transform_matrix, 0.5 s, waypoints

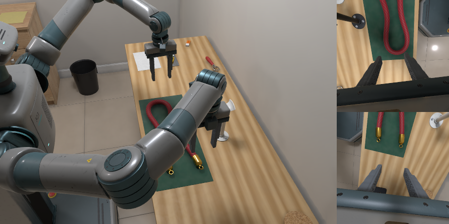R 656 -222 241, 0 0 -100, 100 8 0, 64. L 600 237 200, 0 -1 -100, -100 -8 0, 64. Camera 428 -786 972, 14 71 -69, 98 -20 -1
right matrix: -0.085 0.996 0.001 0.656 0.996 0.085 -0.002 -0.222 -0.002 0.001 -1.000 0.241; gripper: 0.064
left matrix: 0.083 -0.997 0.001 0.600 -0.997 -0.083 -0.010 0.237 0.010 -0.001 -1.000 0.200; gripper: 0.064

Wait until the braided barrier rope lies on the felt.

right matrix: -0.089 0.996 0.003 0.656 0.996 0.089 0.000 -0.222 0.000 0.003 -1.000 0.241
left matrix: 0.085 -0.996 -0.003 0.604 -0.996 -0.085 0.000 0.267 0.000 0.003 -1.000 0.200
